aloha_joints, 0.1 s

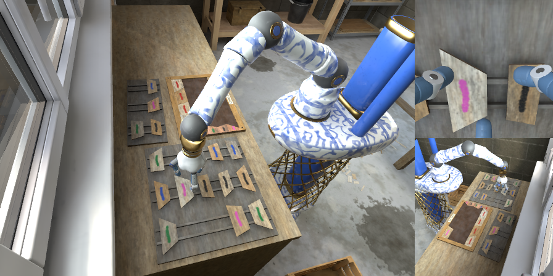R joints 3 57 31 83 -35 50 -110, 579 153 48, 0 -1 -100, -86 51 0, 68, tips 0 -41 147, 36 20 147, -37 21 146. Torso joints 577. Base. Camera 702 587 781, -23 -61 -76, -96 25 10
[0.049, 0.991, 0.536, 1.450, -0.604, 0.870, -1.924, 0.48, 0.000, -0.041, 0.147, 0.036, 0.020, 0.147, -0.037, 0.021, 0.146, 0.577, 0.000, 0.000, 0.000]

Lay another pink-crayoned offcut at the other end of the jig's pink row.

[-0.022, 1.078, 0.533, 1.285, -0.604, 0.929, -1.928, 0.48, 0.000, -0.042, 0.147, 0.036, 0.020, 0.147, -0.038, 0.022, 0.147, 0.577, 0.000, 0.000, 0.000]
